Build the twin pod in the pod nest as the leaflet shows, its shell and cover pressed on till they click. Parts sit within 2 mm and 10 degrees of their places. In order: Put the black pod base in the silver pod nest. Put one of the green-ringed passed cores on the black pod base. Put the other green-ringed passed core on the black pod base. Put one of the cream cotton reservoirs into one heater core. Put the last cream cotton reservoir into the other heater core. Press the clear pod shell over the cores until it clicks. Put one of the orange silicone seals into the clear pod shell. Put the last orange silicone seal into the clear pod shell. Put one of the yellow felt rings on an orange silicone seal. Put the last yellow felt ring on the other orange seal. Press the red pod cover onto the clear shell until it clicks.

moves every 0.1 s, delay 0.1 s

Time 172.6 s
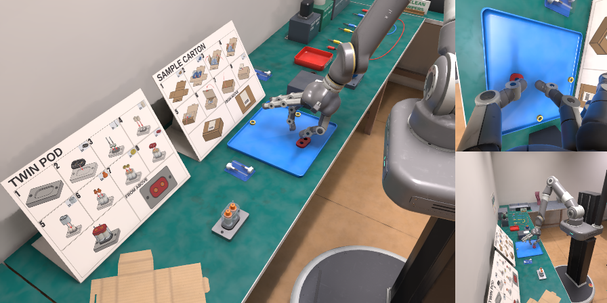C543 R553703494458591502422463551015t500480676i530625656m500518678r470624658e624551488

R497491502499504499500
R494490505498508497500
R490490508498512495500
R487491509498515494500
R486492510497518494500
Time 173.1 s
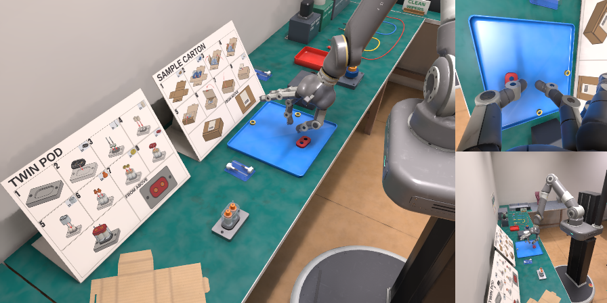C543 R550698497464593506429468563015t500480676i530625656m500518678r470624658e616545484

R487494511498518494500
R488496510499515495500
R488497509499514496500
R489497508499515495500
R489497508500515495500
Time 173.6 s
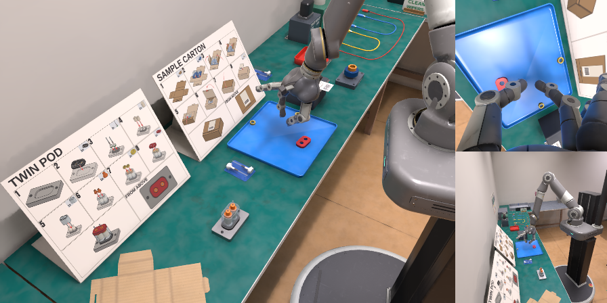C543 R544696502475596511450477584015t500480676i530625656m500518678r470624658e592538475

R488498508501515496500
R489499509501515496500
R489499510500516495500
R487500510501517495500e455507472
R486500510502517496500e458510473
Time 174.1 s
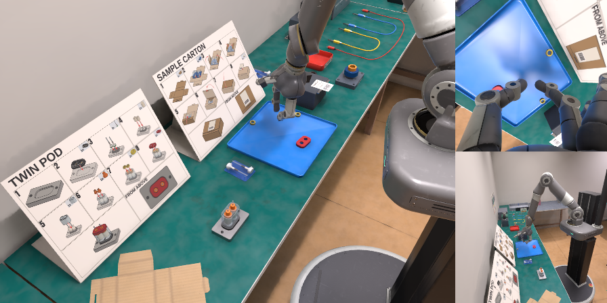C543 R537695508487598517476480595015t500480676i530625656m500518678r470624658e568537461

R487501511502518496500e456514471
R484502512503521495500e455519469
R483503514505524495500e455524468
R482505515506525495500e453531465
R482506515506525495500e452539463
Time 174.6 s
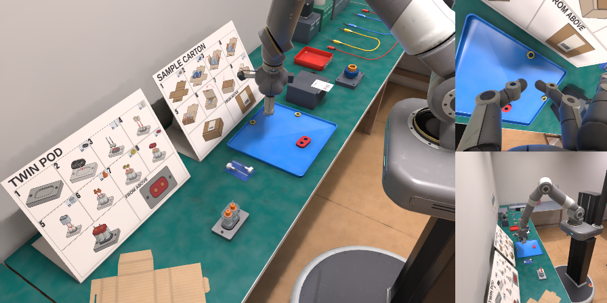C543 R528696516504597525519475595015t500480676i530625656m500518678r470624658e540549443

R482507514507523496500
R484509512507520497500
R489512510506516498500
R491513508505512498500
R495513505504507499500
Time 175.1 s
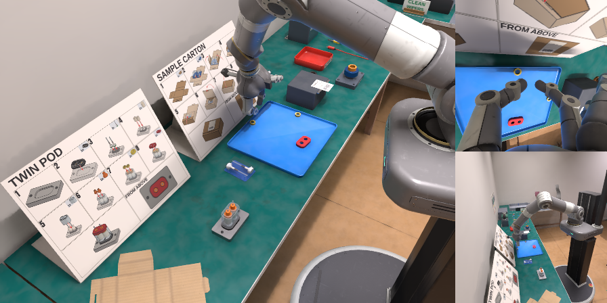C543 R520701522519593530550464579015t500480676i530625656m500518678r470624658e523570430

R499511502
R501507500
hold
R500501500500500500500
R500500500
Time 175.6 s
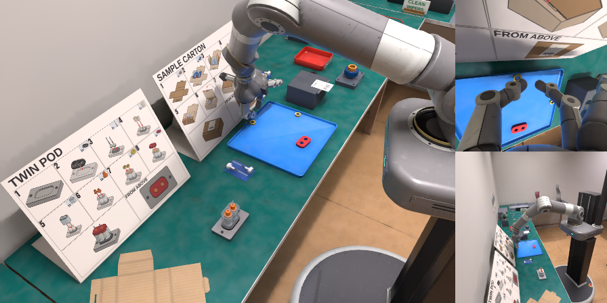C543 R520704523520593532551462577015t500480676i530625656m500518678r470624658e521574429

R500500500
R500504499
R500510499499499500500
R500513500
R500512500
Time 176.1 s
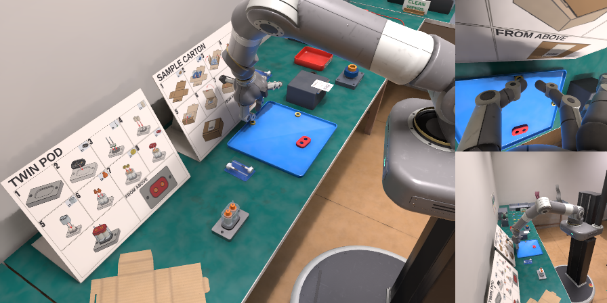C543 R520707522520593531551463578015t500480676i530625656m500518678r470624658e521575430

R501507499
R502503498t500499501
R503502497
R504501496t500497502
R504501495t500496502
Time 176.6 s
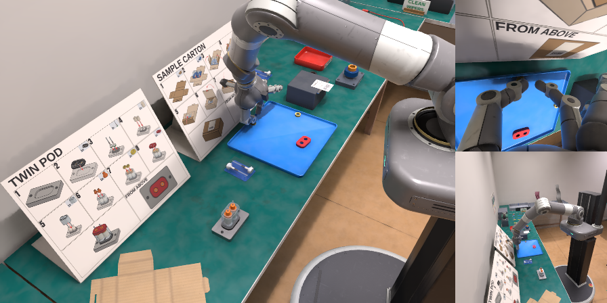C543 R521710521520593531551463578012t500483675i530625656m500518678r470624658e521576431

R505501494
R506501494t500495502
R506501494
R505502494t500494502
R505502495
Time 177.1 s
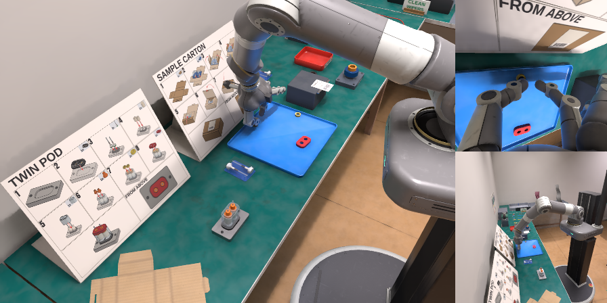C543 R523710519520593531551463578012t500482675i530625656m500518678r470624658e521574430

R504502496
R504502496t500494502
R503500497t500493502
R501498498
R500495499
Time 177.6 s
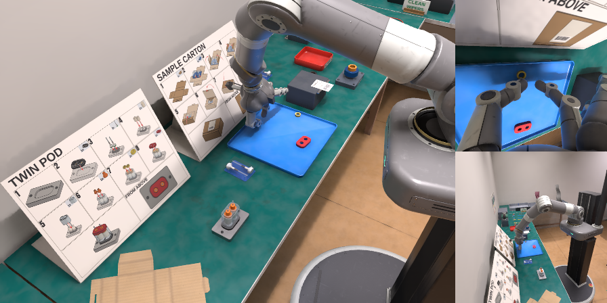C543 R525709517520593531551463578015t500480676i530625656m500518678r470624658e522573429

R500491499
R501488500t500501500
R501487500t500503499
R500491500t500504499
hold
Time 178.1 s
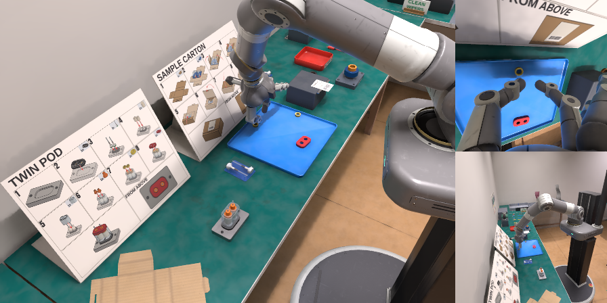C543 R525704517520593531551463578017t500478677i530625656m500518678r470624658e523569427

hold
R499498501497499501500
R497495501494498503500
R495497501490498505500
R494501501487497507500
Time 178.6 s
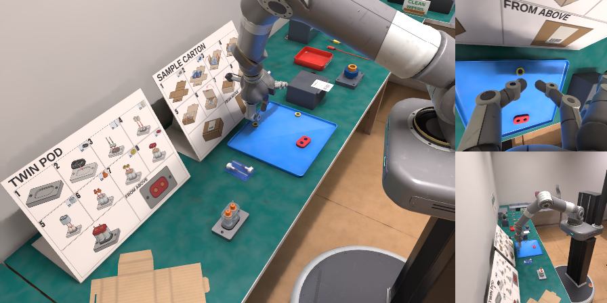C543 R524702517517595526550469581015t500479676i530625656m500518678r470624658e525566431

R494504502487496508500
R495505502489496508500
R496506501492498506500
R496506501495499504500
R498504500497499502500
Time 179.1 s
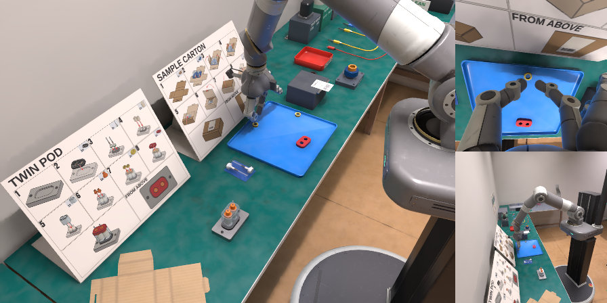C543 R521705517504600507548491588015t500480676i530625656m500518678r470624658e535561450

R500501500
hold
hold
hold
Rt500490504m500510504
Rt500467508m500526506
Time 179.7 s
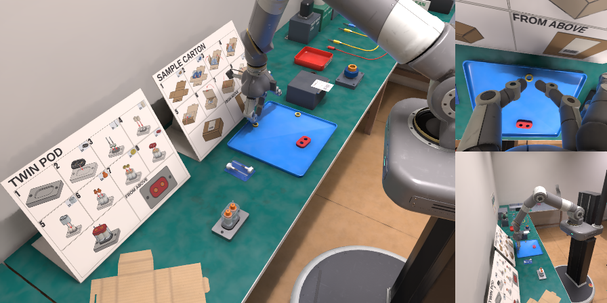C543 R521706517503600506547494588016t500479676i530625656m500518678r470624658e536561452

Rt500445505m500553504
Rt500441498m500562497
Rt500456493m500546494
Rt500475492
Rt500488495m500508497
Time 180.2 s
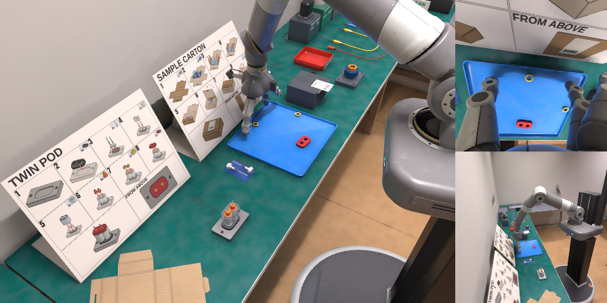C543 R521706517503600506547494588147t500416680i530625656m500586680r470624658e536561452

Rt500493497
Rt500501498m500497499
Rt500510499m500489499
hold
Rt500510499m500490499
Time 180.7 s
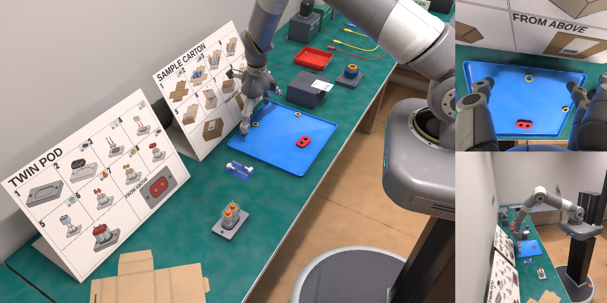C543 R521706517503600506547494588143t500416677i530625656m500582679r470624658e536561452

Rt500508500m500489500
Rt500508500m500488500
Rt500507500m500488500
Rt500507499m500488500
Rt500507499m500488500
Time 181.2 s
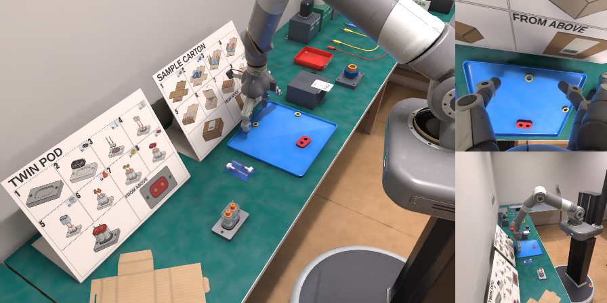C543 R521706517503600506547494588112t500428676i530625656m500563678r470624658e536561452

Rt500507499m500488500
Rt500508500m500488500
Rt500509500m500488495
Rt500510500m500488490
Rt500510500m500487483
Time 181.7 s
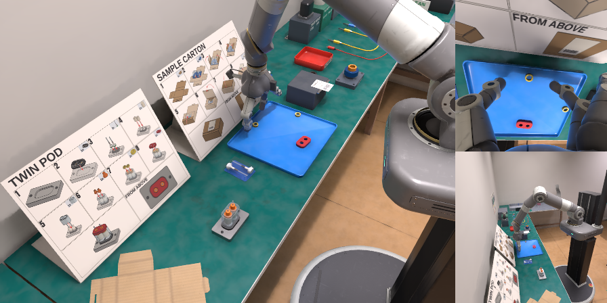C543 R521706517503600506547494588084t500438676i530625656m500545675r470624658e536561452

Rt500510500m500488487
Rt500509499m500489492
Rt500512493m500490498
Rt500512488m500494499
Rt500513484m500495500
